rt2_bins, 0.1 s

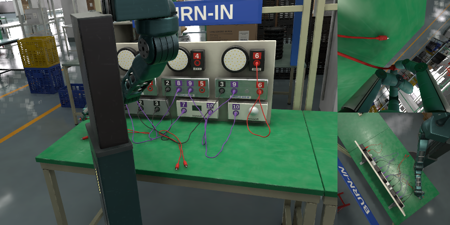R -147 549 98, -68 21 -71, -67 21 71, 21, tips 0 30 106, 11 6 148, -12 7 149. Base. Camera -232 -895 676, 32 87 -39, 93 -37 -7

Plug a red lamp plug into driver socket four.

0 128 128 136 128 128 128 226 128 128 128 128 128 128 128 128 128 128 128 128
